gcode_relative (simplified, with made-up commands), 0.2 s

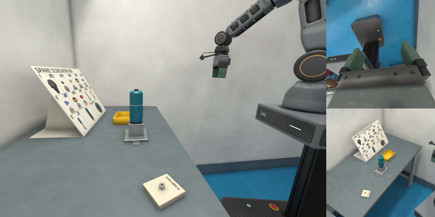R 330 -254 264, 0 0 -100, 0 -100 0, 94. Base. Camera 612 604 259, 2 -97 -23, -100 -3 4

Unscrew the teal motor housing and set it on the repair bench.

M100 (base) 42.0 0.6 1.7
